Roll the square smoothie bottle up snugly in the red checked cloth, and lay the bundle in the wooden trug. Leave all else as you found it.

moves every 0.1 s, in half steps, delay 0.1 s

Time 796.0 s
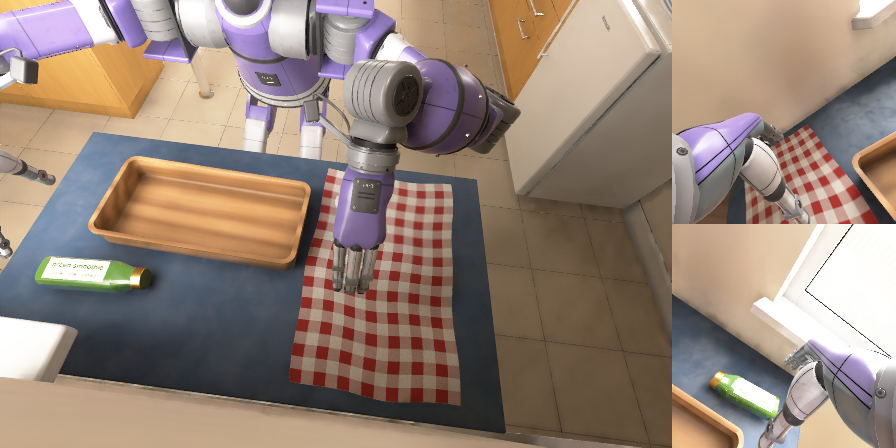C561 R395605310500600500488500401096t515488623i521606624m504606625r487607622e349593380 L508612302500600500512500599096t515512623i521394624m504394625r487393622e567601360

hold
R501508498t500506501i500494501m500494500r500494500
R502520494500498500500t500511501i500489501m500488500r500488500
R504536491500494500500t500511501i500488501m500488500r500488500
R508550486500492500500t500511500i500490500m500489500r500489500
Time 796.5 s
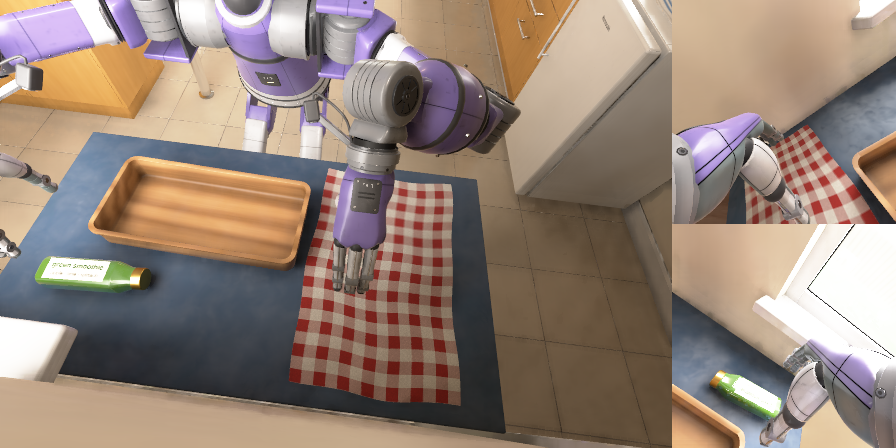C561 R395610308500600500491500400080t515499624i521594626m504595625r488595622e349595380 L508612302500600500512500599096t515512623i521394624m504394625r487393622e567601360

R509560480500494500500t500513501i500494501m500497500r500495500
R511564474500494500500t500502500i500499500m500498500r500498500
R514562473t500508500i500496500m500497500r500499500
R512554472500498500500t501520498i500488499m500492499
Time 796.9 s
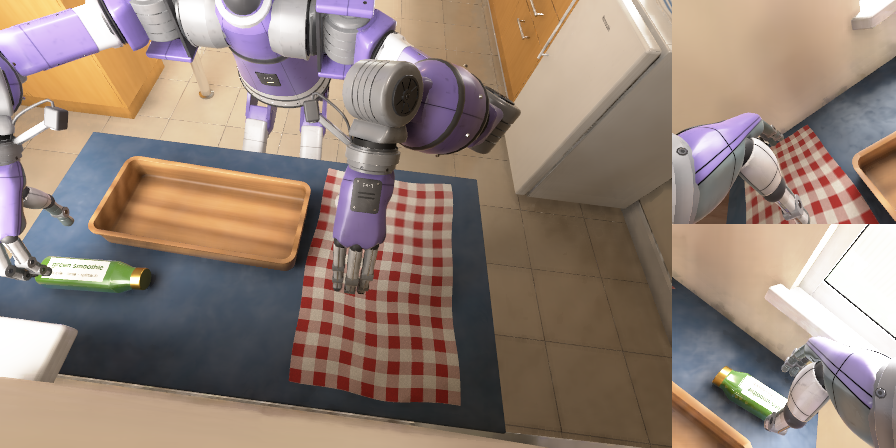C561 R397622303500600500495500400070t515506625i521590626m504591625r488591622e350601379 L508612302500600500512500599096t515512623i521394624m504394625r487393622e567601360

R513544475t500501500i500501500m500499500
R511530481498498499500t500493500i500503500m500501500r500499500
R505516489
hold
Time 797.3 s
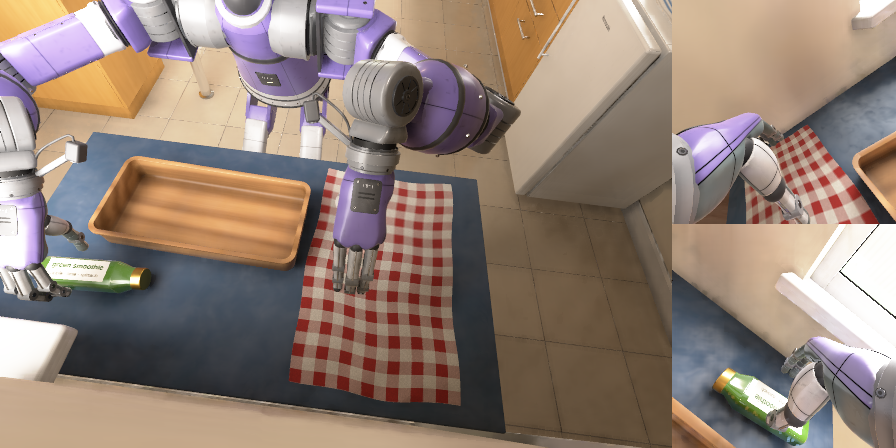C561 R399629299500600500496500400067t515507625i521589626m504589625r488590622e352604377 L508612302500600500512500599096t515512623i521394624m504394625r488393622e567601360

hold
R500504500i500501500m500499500
R500518503t500504500i500497500m500495500r500495500
R501536508
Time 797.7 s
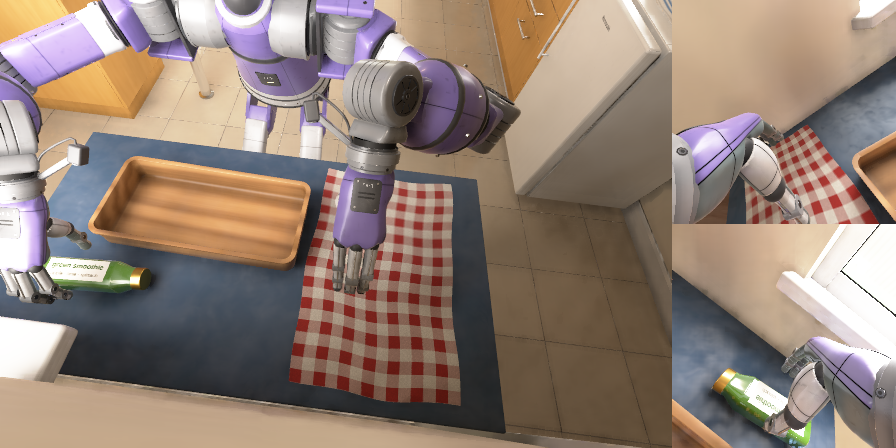C561 R400631299500600500496500400068t515505625i521589626m504588625r488589622e352604377 L508612302500600500512500599096t515512623i521394624m504394625r488393622e567601360

R501548508m500495500r500495500
R499550504t500504500i500497500m500495500r500495500
R500542500i500496500m500495500r500495500
R500532500t500504500m500495500r500495500
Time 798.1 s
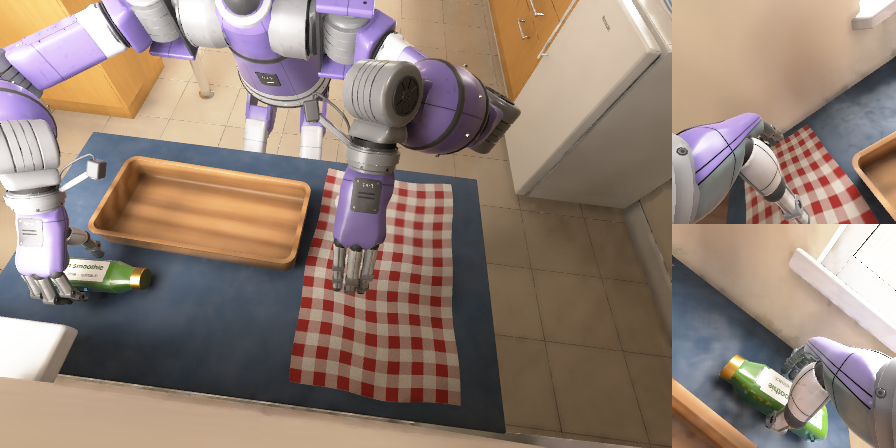C561 R400641300500600500496500400058t515510625i521584626m504582625r488582622e351609379 L508612302500600500512500599096t515512623i521394624m504394625r487393622e567601360

R500518500t500504500i500496500m500495500r500495500
Rt500504500i500496500m500495500r500495500
Rt500504500i500496500m500495500r500495500
Rt500499500i500495500m500495500r500495500
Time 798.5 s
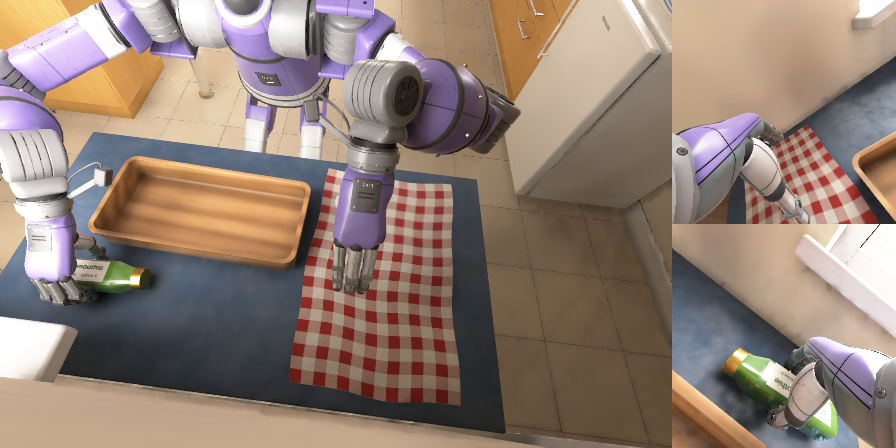C561 R400643300500600500496500400050t515513625i521580626m504576625r488576622e350610380 L508612302500600500512500599096t515512623i521394624m504394625r487393622e567601360

Ri500495500m500499500r500495500
Ri500494500m500501500r500500499
Ri500494500m500501500r500501500
Ri500497500
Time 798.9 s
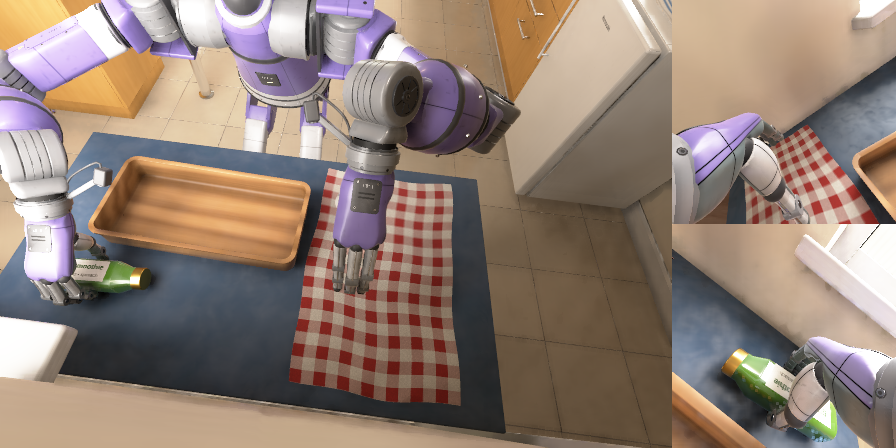C561 R400643300500600500496500400047t515513624i521574626m504575625r488575622e350610380 L508612302500600500512500599096t515512623i521394624m504394625r487393622e567601360

Rt500508499i500495499m500497499r500499500
Rt501516498i500491498m500495499r500498500
Rt501522496i500488497m500493498r500497499
Ri500487497
Rt501522497i499486497m500493499r500497499
R500496500
R500486500r500498500
R500474500i500486497
R500456500
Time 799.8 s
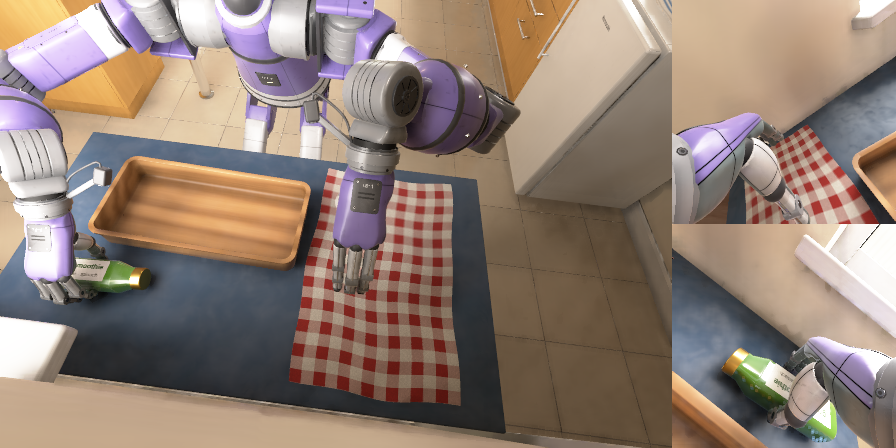C561 R400641300500600500496500400045t515514625i521574625m504574626r487574621e351609379 L508612302500600500512500599096t515512623i521394624m504394625r487393622e567601360

R500446500
R500448500
R502462501
R500480500500500503500
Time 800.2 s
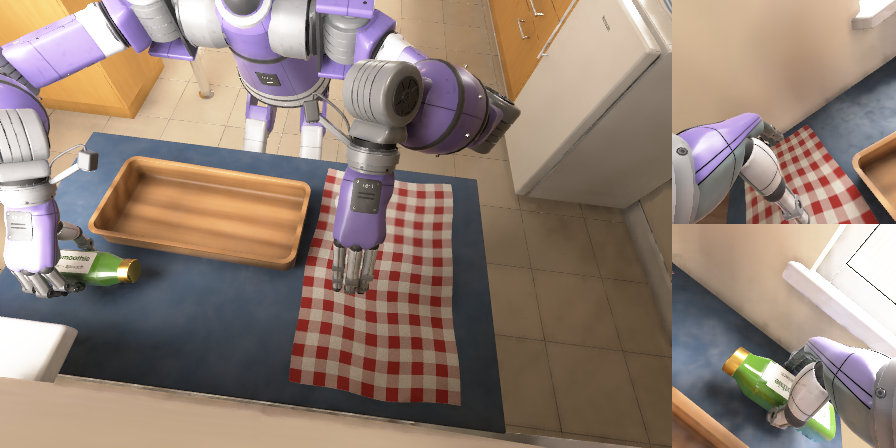C561 R400632300500600500496500400045t515514625i521573625m504574626r487574621e351605378 L508612302500600500512500599096t515512623i521394624m504394625r487393622e567601360

hold
R500496500500500500500
hold
R502494501 Lt500498501i500502501m500503500r500503500
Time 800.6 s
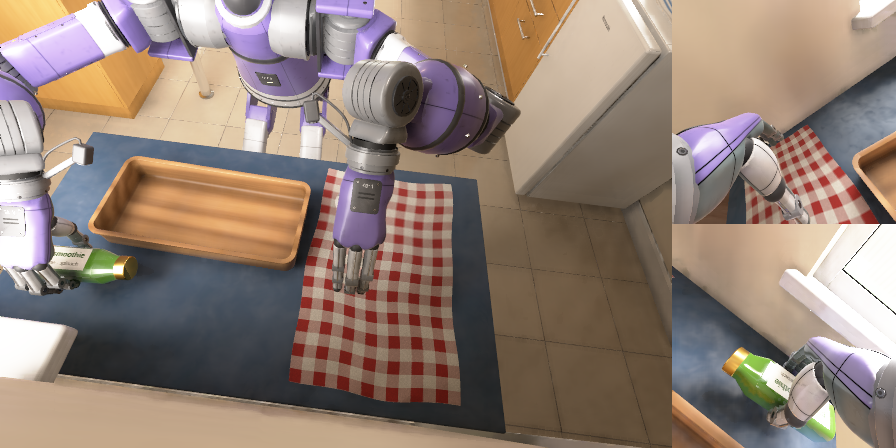C561 R400630300500600500496500400045t515514625i521573625m504574626r487574621e351604377 L508612302500600500512500599096t515512623i521394624m504394625r487393622e567601360

R505478506 L496506499500506500500t500492501i500508501m500508500r500509500
R513460509500502500500 L491512496500514500500t500489501i500511501m500512500r500512500
R540454499500510500500 L486518492500522500500t500488500i500513500m500512500r500512500
R571462482500516500500 L481522492500526500500t500488500i500511500m500512500r500512500
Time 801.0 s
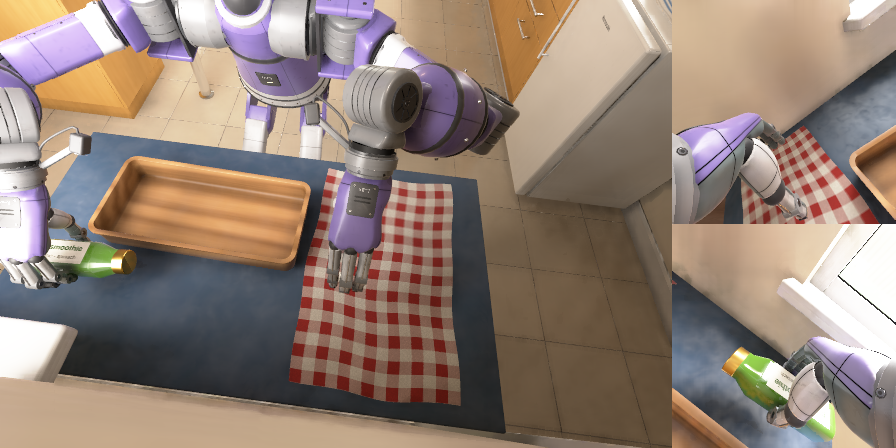C561 R403624301500600500492500400045t515514625i521573625m504574626r487574621e354602374 L506614301500600500521500598081t515501624i521406625m504405625r488405622e567602360

R590478466502520501500 L480524491500528500500t500487500i500512500m500512500r500512500
R596490457500524500500 L481522489499528502500t500486500i500512500m500512500r500512500
R597496456499524502500 L486516492499520502500t500487500i500512500m500512500r500512500
R596496457499522502500 L490510498500514500500t500496500i500502500m500501500r500505500
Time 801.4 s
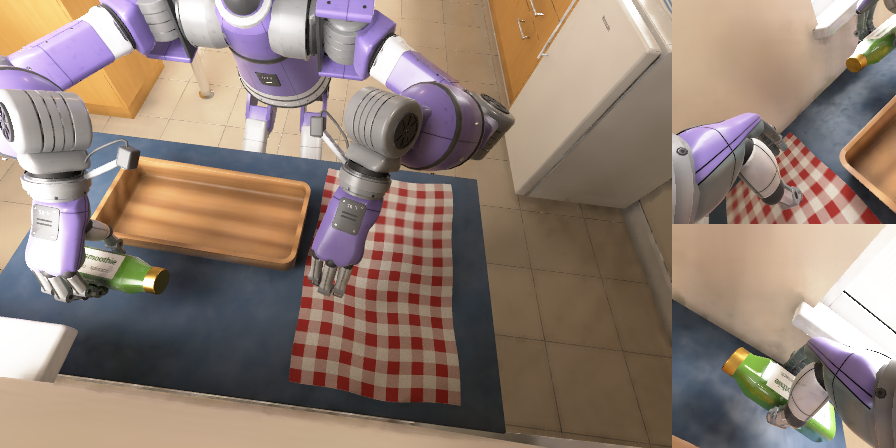C561 R426621291500600500474500403045t515514625i521573625m504574626r487574621e371598358 L501619299500600500540500592047t515484624i521422625m504421625r488421622e566605360

R593496458500522500500 L496506499t501482497i500510499m500505499r500505500
R582496463498520499500 Lt500499500i500503500m500504500r500503500
R563496473497514500500 L500500500t500499500m500505500
R543496481499510502500 Lt500496500i500504500m500502500
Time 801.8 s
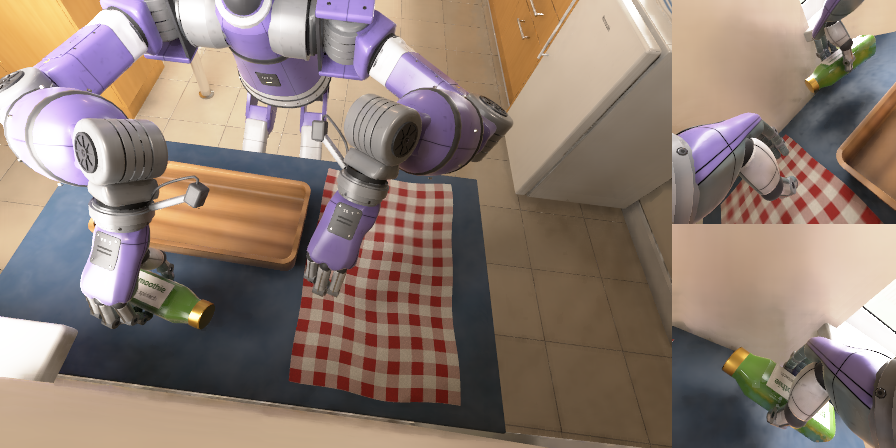C561 R441621284500600500463500407045t516514625i521573625m504574626r487574621e391595349 L501620299500600500542500591038t515479624i521426625m504425625r488425622e566606359

R519498491 Lt500502501i500499500m500501500
R507498497498502499500 Li500499500
R500496500t500522496m500493498r500497500
hold
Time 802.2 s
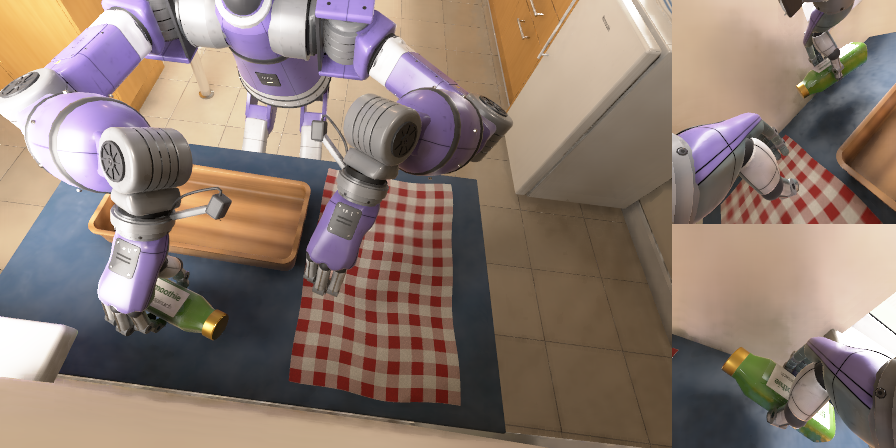C561 R443621283500600500460500408044t516514625i521573625m504574626r487574622e394594348 L501620299500600500542500591039t515480625i521426625m504426625r488425622e566606359

hold
B498503503
B494509508
B489515513
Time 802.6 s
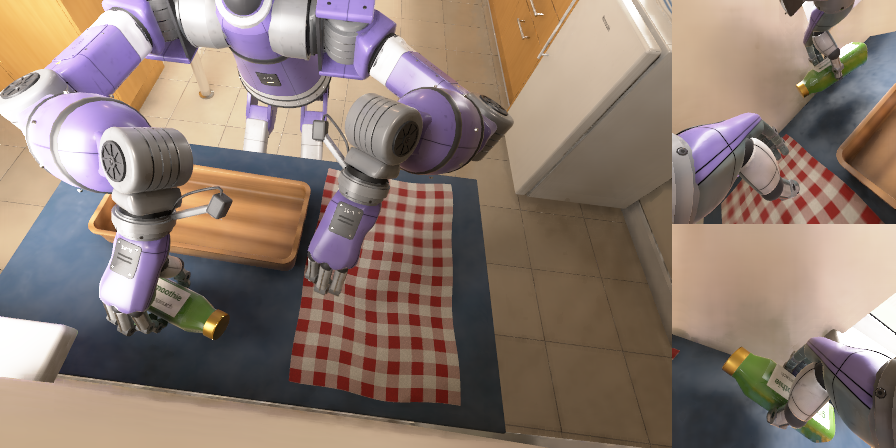C561 R446621283500600500461500408044t515514625i521573625m504574626r487574622e397594348 L503620300500600500541500591040t515480625i521426625m504426625r488425622e568606361

B485520518
B482525522
B479529526
B477532529
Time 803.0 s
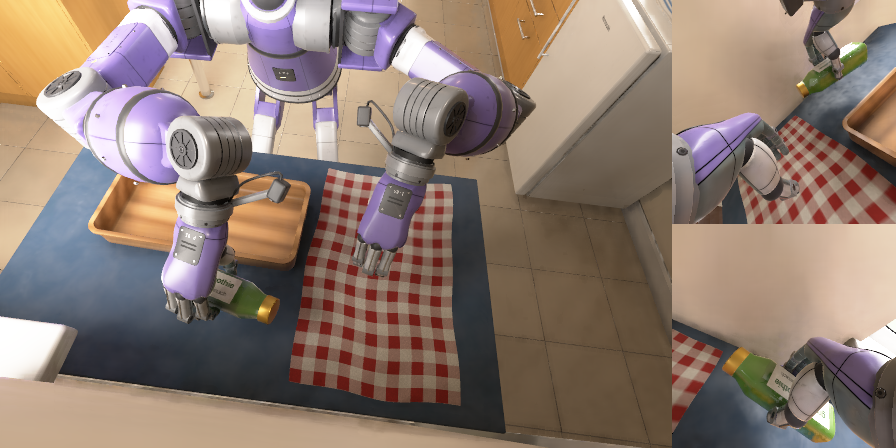C561 R472621290500600500468500405044t515514625i521573625m504574626r487574622e414594351 L527620311500600500534500594040t515480625i521426625m504426625r488425622e584606375

B475533530
B474534531
B474535531
B476533530
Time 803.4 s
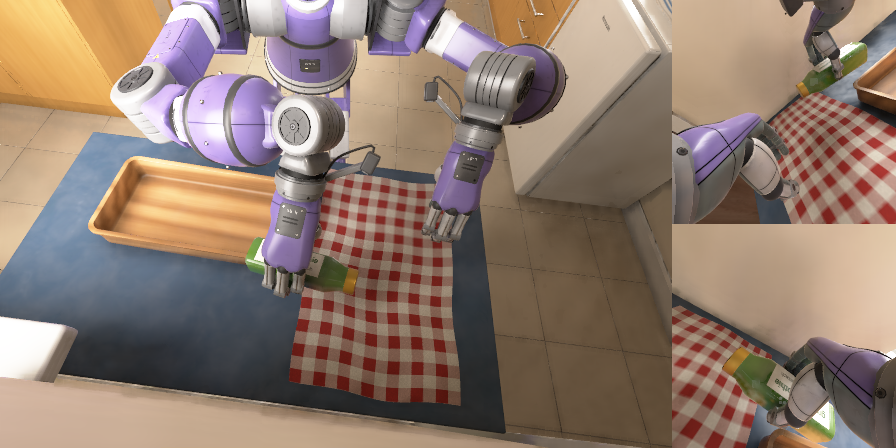C561 R498621300500600500476500403044t515514625i521573625m504574626r487574622e439594356 L552619325500600500526500597040t515480625i521426625m504426625r488425622e606606396

B478530528
B480527525
Rt499522496r501496499 B483524521
B487519517
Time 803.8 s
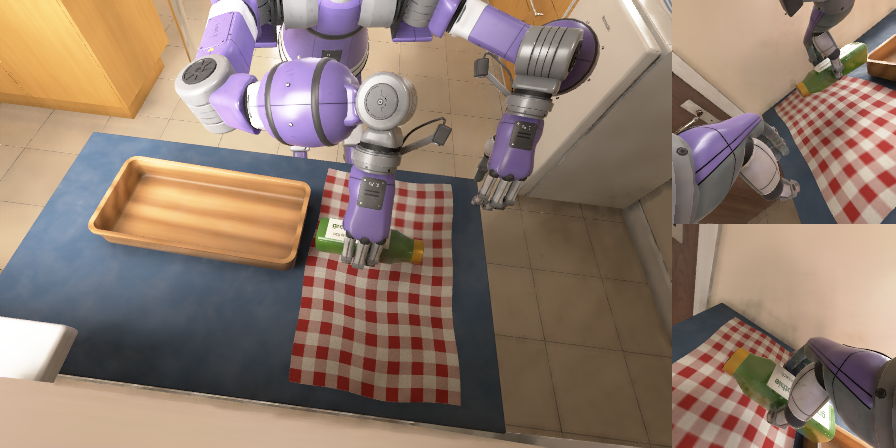C561 R522621311500600500484500401044t515514625i521573625m504574626r487573622e458594362 L574619340500600500519500598040t515480625i521426625m504426625r488425622e622606414

B491512512
B495506506
hold
hold
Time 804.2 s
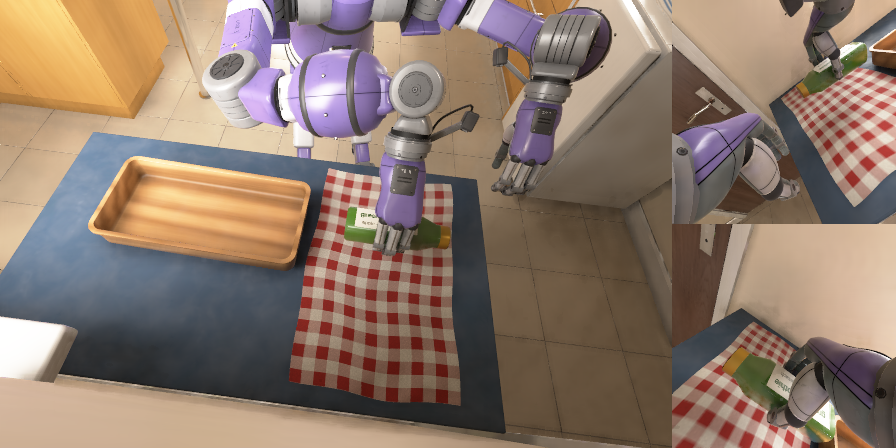C561 R528621314500600500486500401044t515514625i521573625m504574626r488573622e464594364 L580619344500600500516500599040t515480625i521426625m504426625r488425622e626606420

hold
hold
hold
R500516500 L500508500
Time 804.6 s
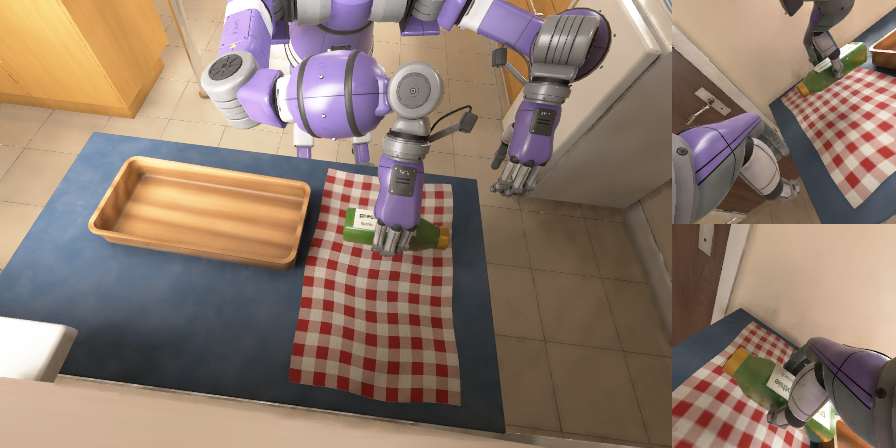C561 R528621314500600500486500401044t515514625i521573625m504574626r488573622e464594364 L580620344500600500516500599040t515480625i521426625m504426625r488425622e626606420

R500540500 L500520500
R498562499 L501528498
R500572497 L500528497
R498570499i499487498r500497499 L498524499
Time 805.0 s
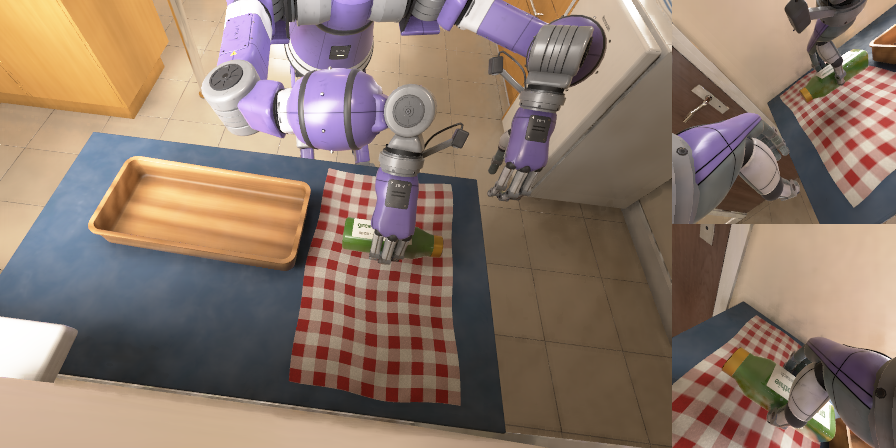C561 R528633313500600500486500401044t515514625i521573625m504574625r488573622e462601364 L580625344500600500516500599040t515480625i521426625m504426625r488425622e627608421

R500554500 L500518500
R499534502t500522496m501492497
R502518501500498500500 L499502502
R500508500
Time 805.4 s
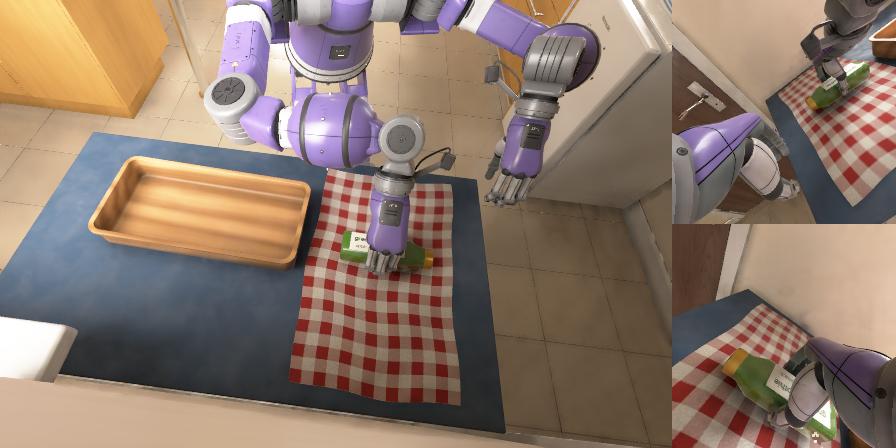C561 R528642313500600500486500401044t515514625i520573626m504573625r488573621e461605364 L580627344500600500516500599040t515480625i521426625m504426625r488425622e627609422

hold
L500500500
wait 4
L498500499
hold
hold
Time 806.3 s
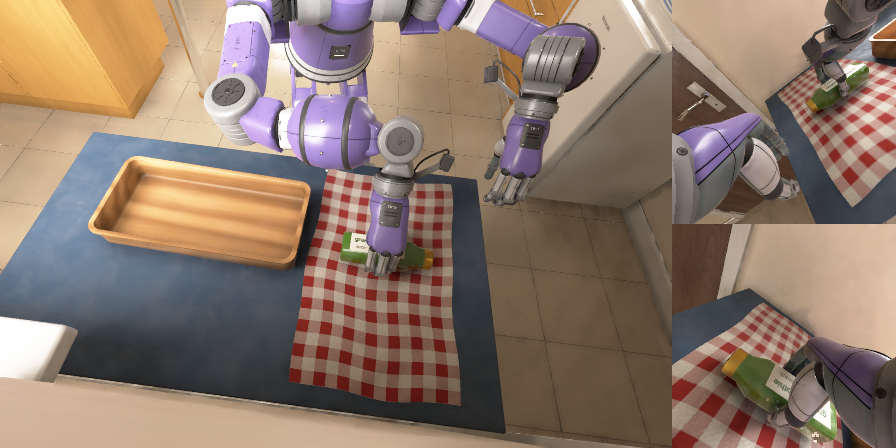C561 R528643313500600500487500401045t515513625i521573626m504573625r488573621e461605364 L579627344500600500516500599040t515480625i521426625m504426625r488425622e627609421

hold
R500502500t500511499i500494499m500497499r500499500
Rt500499500i500499500m500499500r500499500
Ri500501500m500501500r500501500
Rt500499500i500502500m500502500r500502500
Rt500499500i500503500m500503500r500503500
Rt500498500i500503500m500503500r500504500
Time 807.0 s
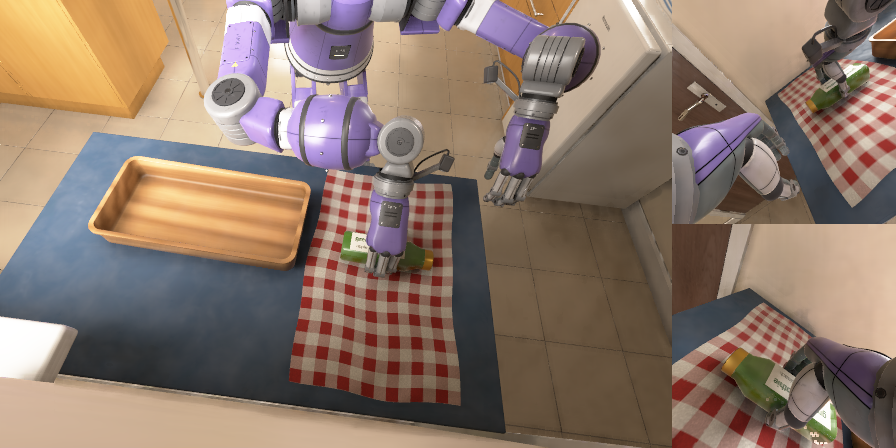C561 R528643313500600500487500401049t516511625i521575626m504575625r488575621e461606364 L579627344500600500516500599040t515480625i521426625m504426625r488425622e627609421

Rt499494499i500510499m500508500r500509500
Rt500497499i500508499
Rt500501500
Ri500501500
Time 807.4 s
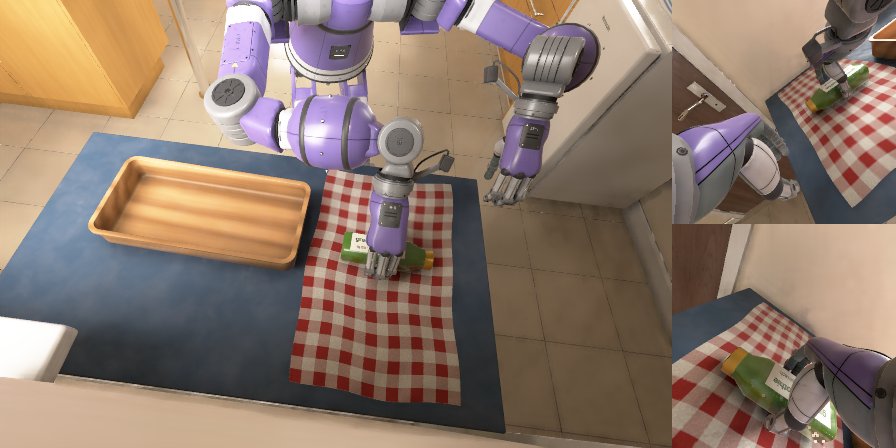C561 R528643313500600500487500401061t515507624i521584625m504583625r488583621e461606364 L579627344500600500516500599040t515480625i521426625m504426625r488425622e627609421

R500488500
R500468500
R498448510
R490434525
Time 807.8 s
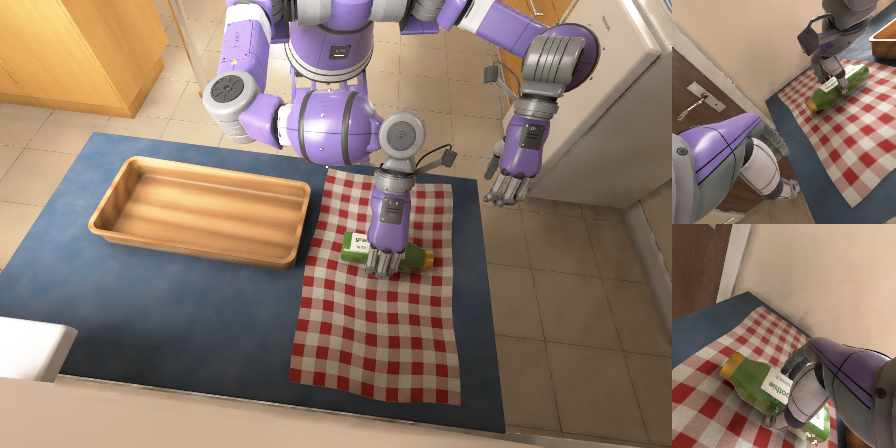C561 R528635315500600500487500401058t515510625i521584625m504583625r488584621e461602364 L579627344500600500516500599040t515480625i521426625m504426625r488425622e627609421

R479444547500502500500
R470474574e454468502
R463496591e441456505 L493504503
R459502596503502500500e443446509 L479514505
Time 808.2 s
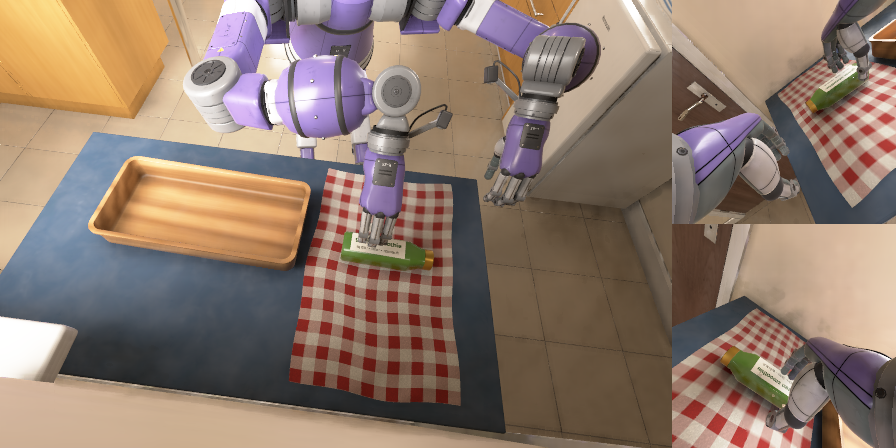C561 R522629329500600499486499401058t515510625i521584625m504583625r488584621e452595364 L579627344500600500516500599040t515480625i521426625m504426625r488425622e627609421

R461506597e452440513 L463526511
R461504597e457434516 L448536515
R461516594503502502500e469440517 L439544518
R465534581e478466511 L440542516
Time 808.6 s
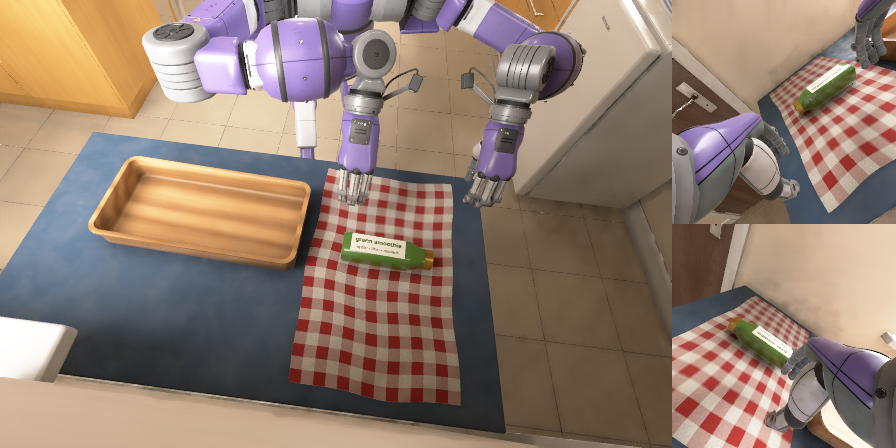C561 R514631349500600499485499401058t515510625i521584625m504583625r488584621e442582368 L569634347500600500516500599040t515480625i521426625m504426625r488425622e625612419

R476548559504502501500e488496504 L449536513
R489550529e500514497 L464526509
R496538509 L479516505502500501500
L490508503
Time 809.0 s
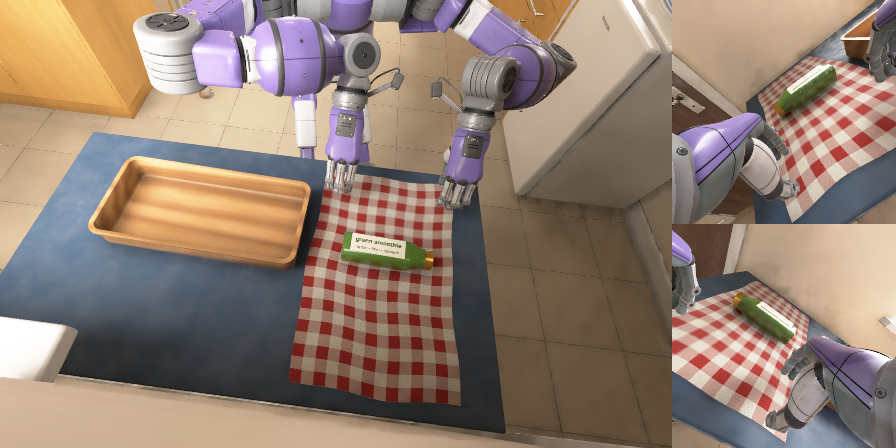C561 R511640357500600501484501401058t515510625i521584625m504583625r488584621e441583368 L560641349500600500516500599040t515480625i521426625m504426625r488425622e622616416

R499504502
hold
hold
R501502498t500505500i500495500m500495500r500495500 L501502498
R501508498 L502508501
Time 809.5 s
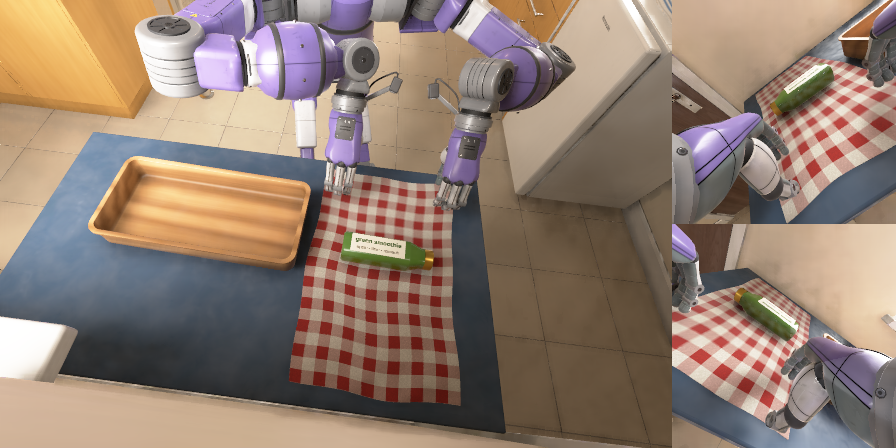C561 R511641358500600501484501401058t515510625i521584625m504583625r488584621e441584368 L560641349500600501516499599040t515480625i521426625m504426625r488425622e622616416

R500512500i500495500m500495500r500495500 L500514503
R500514500t500504500i500495500m500495500r500495500 L500516503
R500514500t500504500i500495500 L500516503
R500514500t500504500 L500516503
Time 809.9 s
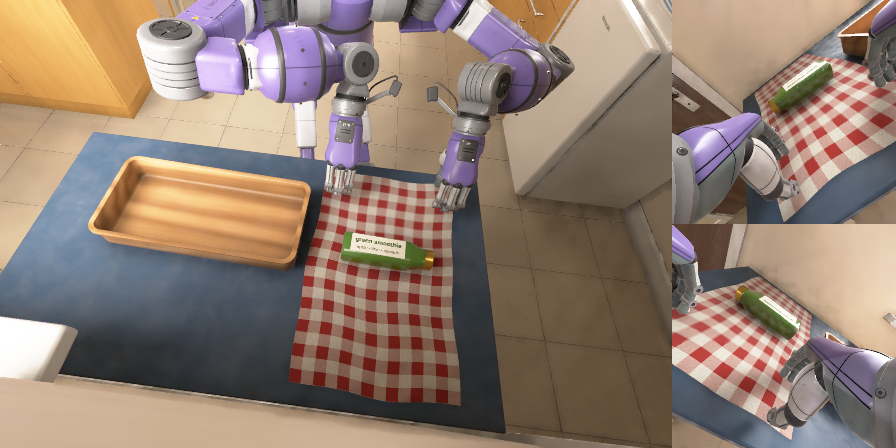C561 R511643357500600501484501401046t515516625i521577625m504576625r488577621e441585367 L560644350500600501516499599040t515480625i521426625m504426625r488425622e622618417

R502510501 L502510501
R502506501t500509498i500495499m500497499 L502506501
R500506500t499501500i501500500m500499500 L500506500
R500506500 L500506500
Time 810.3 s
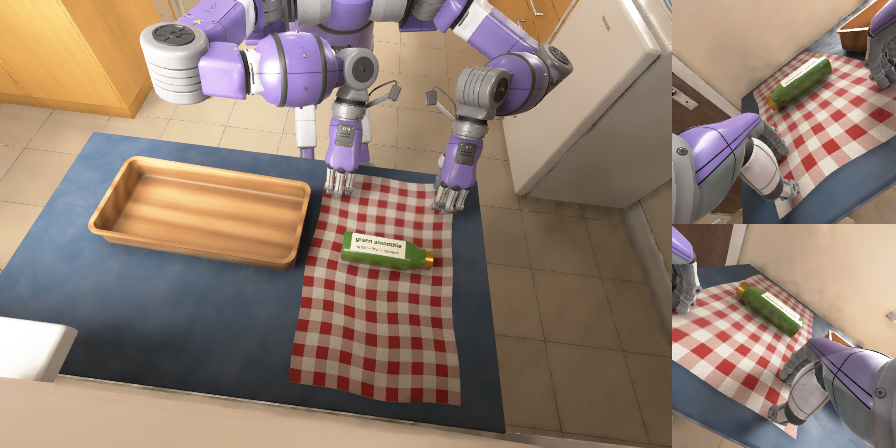C561 R511645357500600501484501401036t516522624i521572625m504573625r488575621e442586367 L560646350500600501516499599040t515480625i521426625m504426625r488425622e622618418

R500506500m500501501 L500506500
R500506500i500501500
R500508500t500499500 L500508500501500498500t500500499
Rm500501500 L500506500
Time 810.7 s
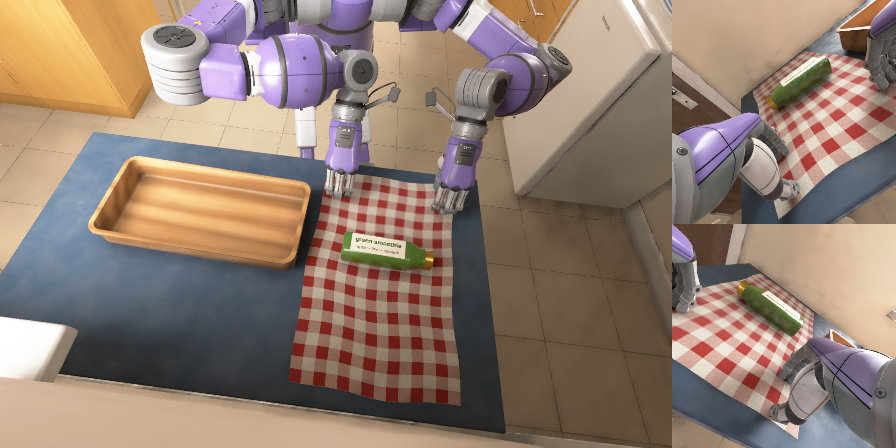C561 R511646357500600501484501401038t515520624i521573625m504573625r488575621e442587367 L560646350500600501516499599040t515481625i521426625m504426625r488425622e622618418

hold
Ri500501500 L500506500500500500500
Rm500502500
Rt501498500i500502501m500502501
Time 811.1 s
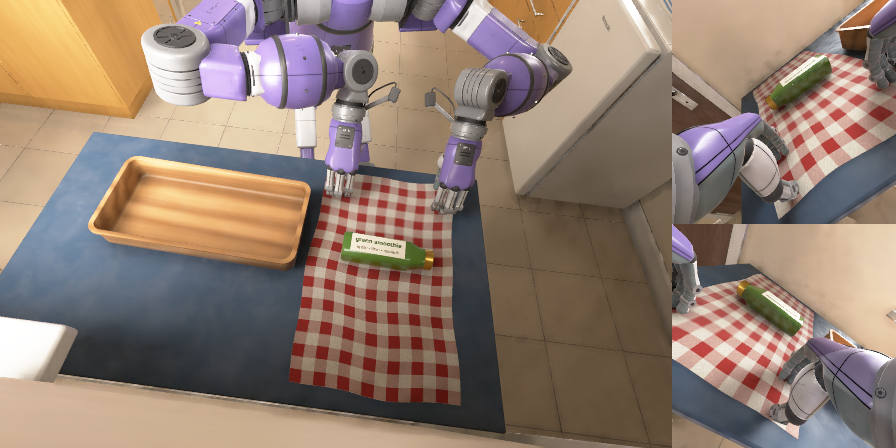C561 R511646357500600501484501401039t515520624i521574625m504574625r488575621e442587367 L560646350500600500516500599040t515481624i521426625m504426625r488425622e622618418

Lt500500501
R498508499t500504500i500496500m500496500r500495500 Lt500496500i500504500m500504500r500505500
R498508496i500495500m500495500 L500506497
R498506496i500495500 Lt500495500i500505500m500505500r500505500
R498506496t500504500i500495500m500496500r500496500 L499506494i500505500m500505500r500505500
R498506496t500504500i500495500m500495500r500496500 L499508494t500497500i500505500r500505500
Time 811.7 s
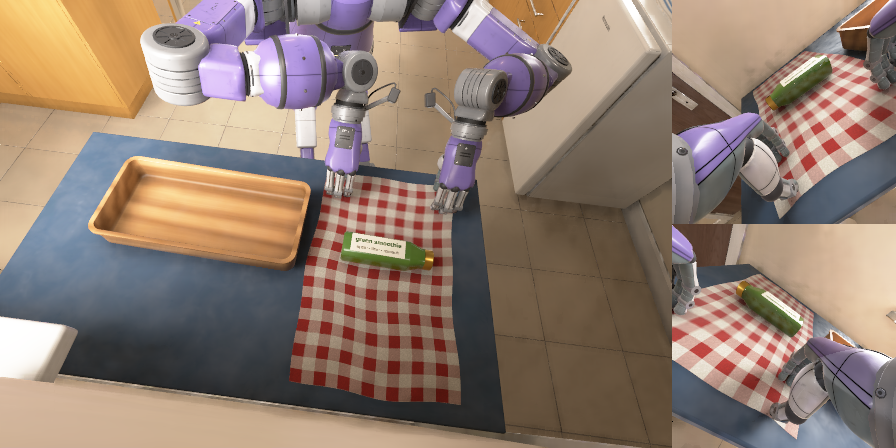C561 R511646357500600500484501401031t515523624i521569626m504569625r488570621e441587367 L560646349500600500516500599032t515477624i521430625m504431625r488431622e622619417

R498508496t500504500i500494500r500496500 L501508496t500496500i500505500m500505500r500505500
R499508494t500505500i500494500m500495500r500496500 L501506496i500505500m500505500r500505500
R499508494t500505500i500494500m500495500r500496500 L501506496t500496500i500505500m500505500r500505500
R498506496t500505500i500494500m500495500r500496500 L501508496t500496500i500505500m500505500r500505500
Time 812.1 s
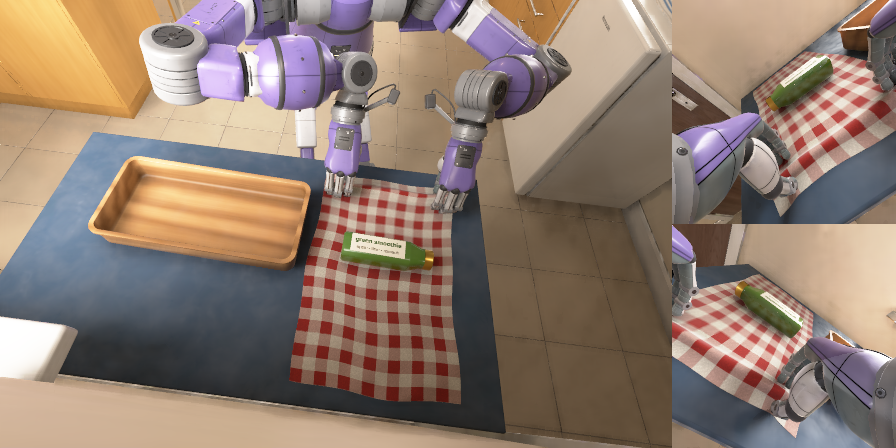C561 R511646356500600500484500401023t515527624i521565626m504564625r488566621e441587367 L560646348500600500516500599024t515475624i521435625m504436625r488437622e621619417

R498506496t500505500i500494500m500495500r500496500 L501508496t500495500i500506500m500505500r500505500
R498508496t500505500i500493499m500495500r500496500 L499508494t500495500i500506500m500505500r500505500
R498508496t500505500i500493499m500495500r500496500 Lt500495500i500506500m500505500r500505500
R498508496t500505500i500493500m500495500r500496500 L500508497t500495500i500506500m500505500r500505500
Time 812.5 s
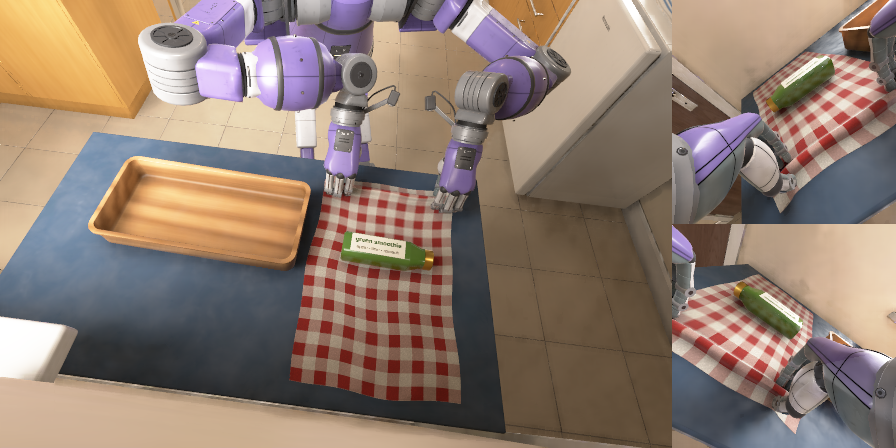C561 R511646355500600500484500401011t515532625i521559626m504558625r488561621e440587367 L560646347500600500516500599015t515471624i521441626m504442625r488443622e621619416

R499506494t500506500m500495500r500496500 L501508496t500495500i500507500m500505500r500505500
R499508494t500506500i500494500m500495500r500495500 L499508494t500494500i500507499m500505500r500505500
R499508494t500506500i500493499m500495500r500495500 L499508494t500494500i500508499m500505500r500506500
Rt500504499m500495499r500495500 Lt500494500i500507498m500505500r500505500
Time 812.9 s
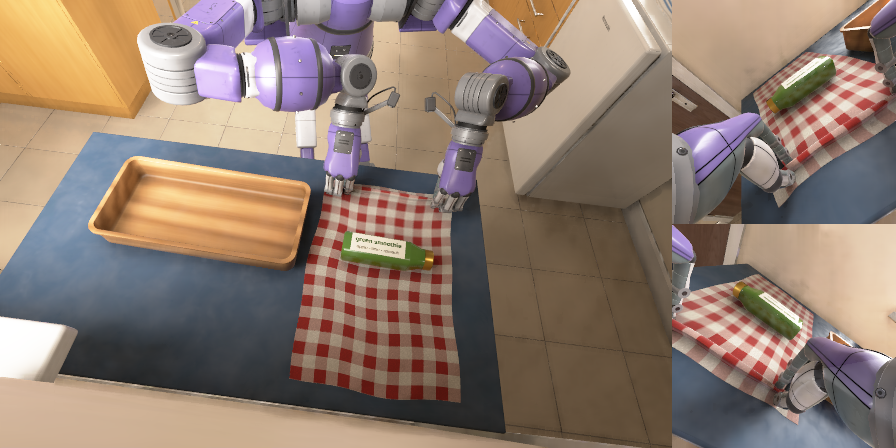C561 R511646354500600501484501401002t515535625i521553626m504552626r488555622e440587368 L560646346500600500516500599003t515466625i521448626m504448625r488449622e620619415

R498508496t500505499i500496499m500497500r500495500 Lt500493500m500505500
Rt501511497i499494498m500498499r500494500 Lt500494498i499503499m500501499
Rt502517495i499492497m500497498 L501508498t501487496i499507498m500503498
Rt502520493i498490496m500496497 Lt501482493i499511496m500505497
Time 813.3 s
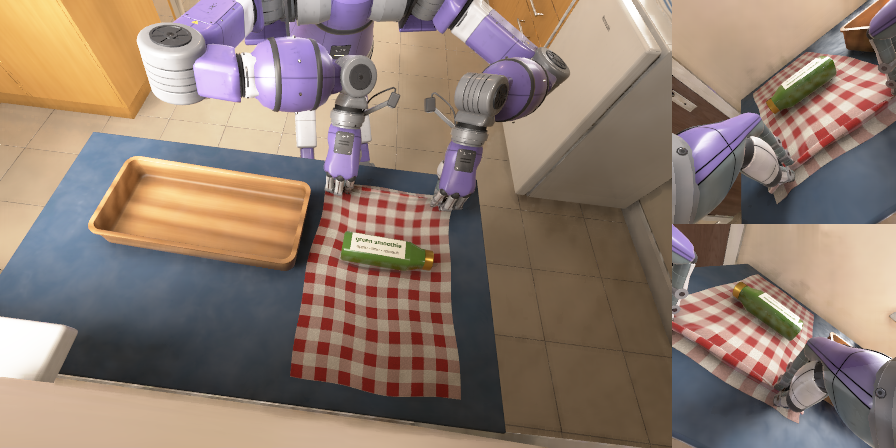C561 R511646353501600501484501401000t514536625i522550626m504550626r488549622e440587368 L560646346500600500516500599000t515464625i521450626m504451626r488453622e620619415

Lt502481494
R498506499
hold
R496498495 L501500496
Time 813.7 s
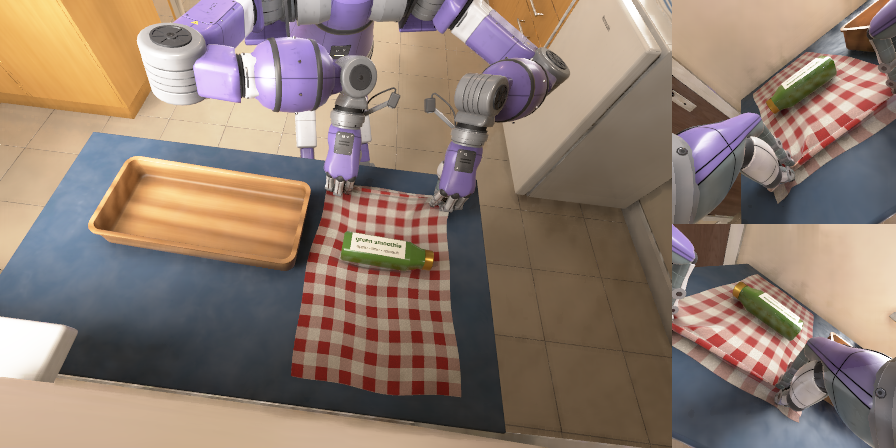C561 R511646353500600501484501401000t514538625i520551626m504550625r488547622e440587367 L560646346500600500516500599000t515464625i523451625m503452625r488453622e620619415

R495480487 L498482486i497510496m501505498
R493460478 L497462476
R492446473 L496446471
R492444473 L495442469
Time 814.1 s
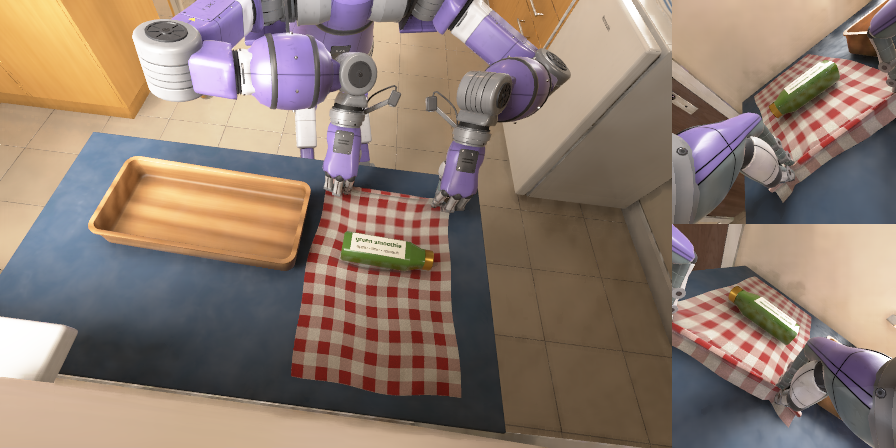C561 R510640350500600501484501401000t514538625i520551626m504550625r488547622e438583369 L559641342500600501516499599000t515464625i521451625m504452625r488453622e618616410

R493452475 L497452473
R495466482 L498464482
R499484492 L501482491
R498496499
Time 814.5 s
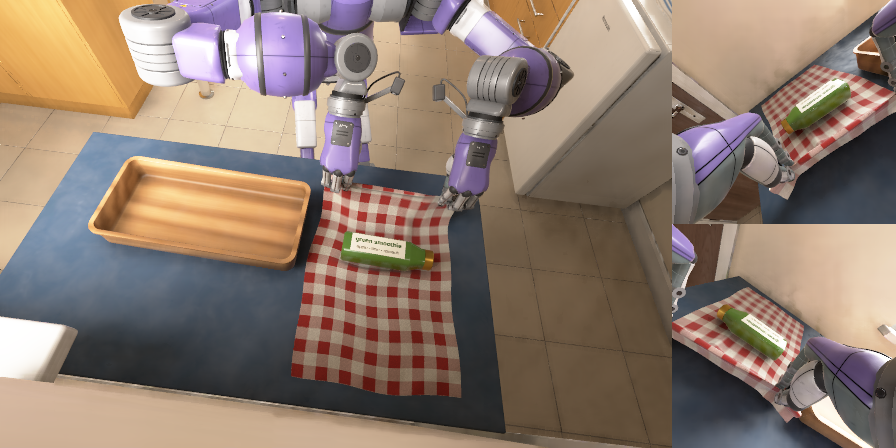C561 R509631346500600501484501401000t514538625i520551626m504550625r488547622e437580370 L558631338500600501516499599000t515464625i521450625m504452625r488453622e615613406

hold
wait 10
R500500497 L501500498
R496492485497500500500 L499492484
R495484469 L494484467497500500500
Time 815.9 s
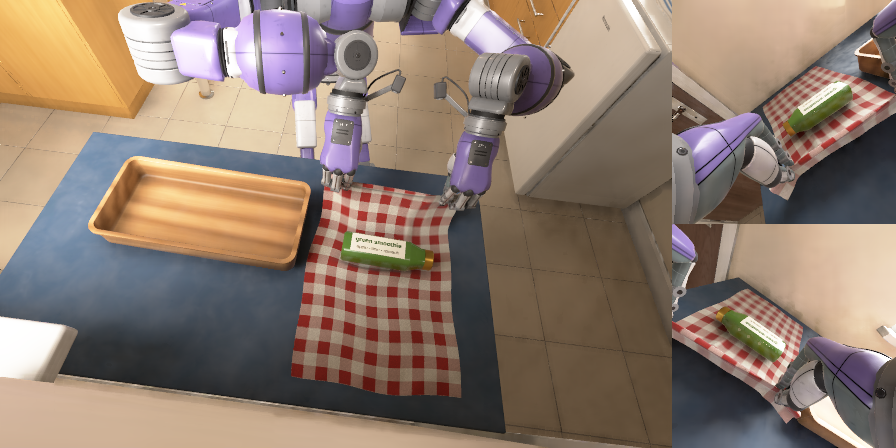C561 R509630344500600500484500401000t514538625i520551626m504550625r488547622e437579370 L558630336500600501516499599000t515464625i521450625m504452625r488453622e614612404

R493478454497502500500 L492476453494500501500
R491474443494502501500 L490474441494502501500
R490474437494500501500 L490476434494500501500
R489482436494500501500 L488484433493500500500
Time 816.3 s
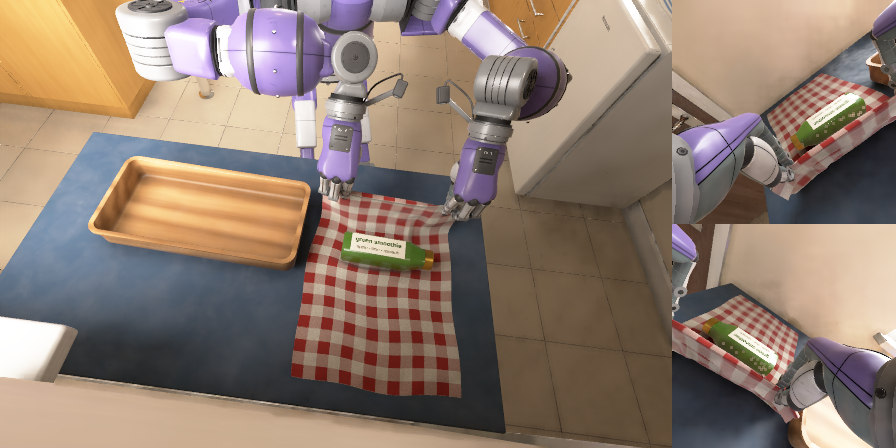C561 R507625334500600498483498401000t514538625i520551626m504550625r488547622e436578370 L556625326499600498517502599000t515464625i521450625m504452625r488453622e608610398

R488492433492500501500 L489492431492500501500e470490474
R489502436492500501500 L490506434492500501500e470494477
R489516436489500502500 L490518434489500502500e471504479
R489530439489500502500 L490532437489500502500e473512483
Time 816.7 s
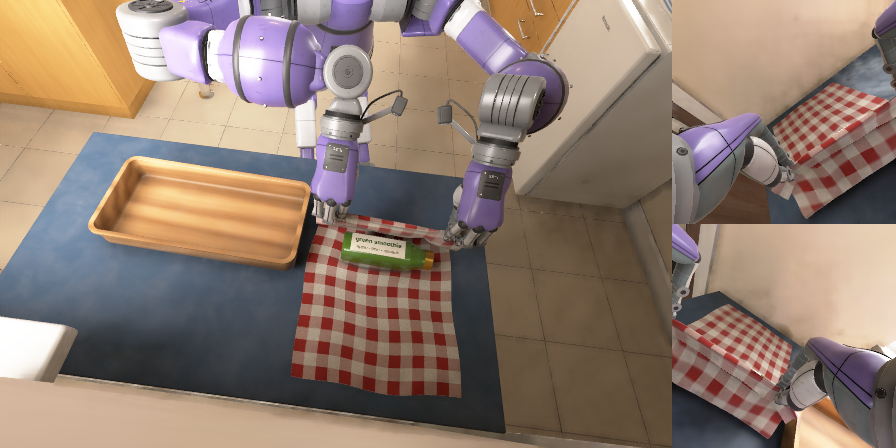C561 R505624320498600493483493402000t514538625i520551626m504550625r488547622e437580370 L553624311498600493517507598000t515464625i521450625m504452625r488453622e600608392

R492542448490500500500 L491544447490500500500
R493548458492498501500 L493546458493500500500
R495542469 L496544471494500501500
R497534480496500499500 L499534480
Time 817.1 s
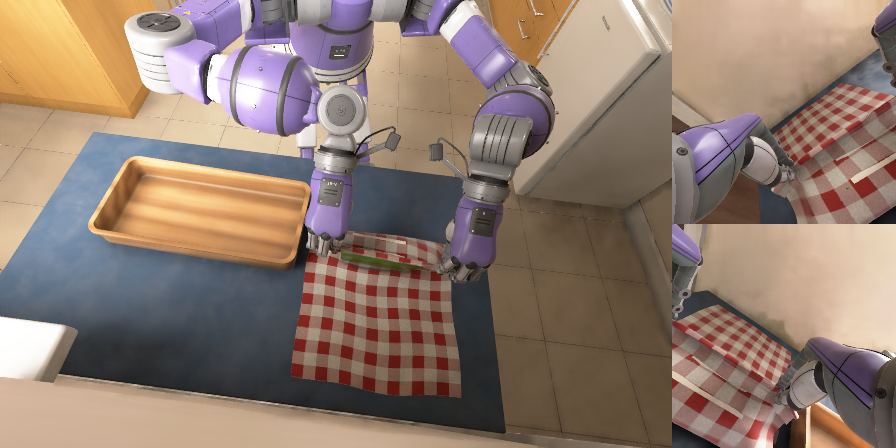C561 R503633309497599487484487402000t514538625i520551626m504550625r488547622e438585369 L551634300498599487517513598000t515464625i521451625m504452626r488453622e596612390

R498520489 L500520490
hold
hold
hold
